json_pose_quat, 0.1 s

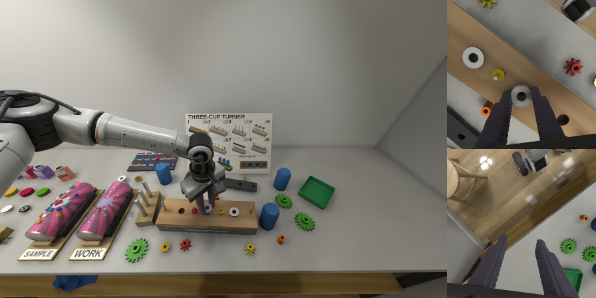R 267 -350 328, 0 0 -100, 61 79 0, 45. L 429 118 92, 0 0 -100, -79 61 0, 31. Base. Head 10 38. Camera 155 14 571, 78 13 -61, 17 -99 0
{"right": {"position": [0.267, -0.350, 0.328], "rotation": [0.001, 0.323, 0.946, 0.000], "gripper": 0.045}, "left": {"position": [0.429, 0.118, 0.092], "rotation": [0.000, -0.443, 0.897, 0.001], "gripper": 0.031}, "base": [0.000, 0.000, 0.000], "head": [0.167, 0.662]}

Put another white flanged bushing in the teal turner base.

{"left": {"position": [0.429, 0.118, 0.087], "gripper": 0.000}, "head": [0.164, 0.662]}
